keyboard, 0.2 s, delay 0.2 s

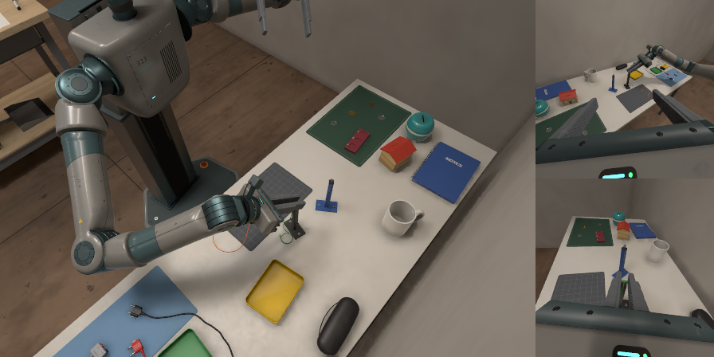R 49 826 475, 70 57 43, 52 0 -86, 14. L 32 610 945, 9 47 -88, -95 -24 -22, 128. Camera 988, -3 83 56, 100 4 0

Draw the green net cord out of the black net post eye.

R> d8 r11 w5 x4
